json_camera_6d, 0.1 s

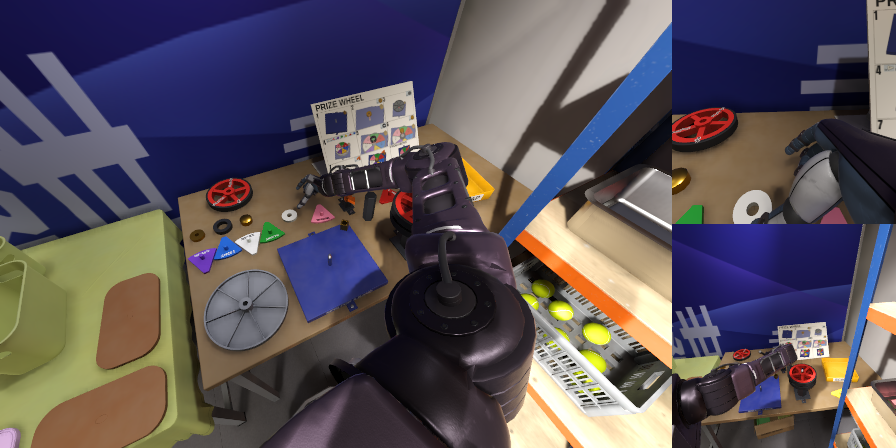R -117 -89 792, -66 55 51, -14 -76 64, 50, tips 12 -3 104, 12 82 105, 6 36 62, -8 34 55, -18 33 50. Base. Head -48 50. Camera 638, 0 -64 -77
{"arm": {"position": [-0.117, -0.089, 0.792], "rotation": [-0.735, -0.349, -0.582, -0.143, -0.759, 0.635], "gripper": 0.050, "thumb": [0.012, -0.003, 0.104], "index": [0.012, 0.082, 0.105], "middle": [0.006, 0.036, 0.062], "ring": [-0.008, 0.034, 0.055], "little": [-0.018, 0.033, 0.050]}, "base": [0.000, 0.000, 0.000], "head": [-0.839, 0.871]}

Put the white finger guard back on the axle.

{"arm": {"position": [-0.129, -0.076, 0.803], "rotation": [-0.737, -0.347, -0.580, -0.143, -0.758, 0.636], "gripper": 0.050, "thumb": [0.012, -0.003, 0.104], "index": [0.012, 0.082, 0.105], "middle": [0.006, 0.037, 0.061], "ring": [-0.008, 0.034, 0.055], "little": [-0.018, 0.033, 0.050]}, "base": [0.000, 0.000, 0.000], "head": [-0.838, 0.871]}
